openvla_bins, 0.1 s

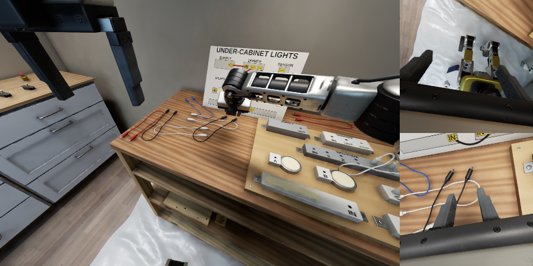R 141 -87 565, 20 24 95, 94 21 -25, 37. L -149 -59 195, 0 75 66, 99 10 -11, 110. Base. Head 8 41. Camera 398, 0 -75 -66

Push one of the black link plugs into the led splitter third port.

121 127 141 144 140 129 85 128 128 128 128 128 128 255 128 128 128 128 128
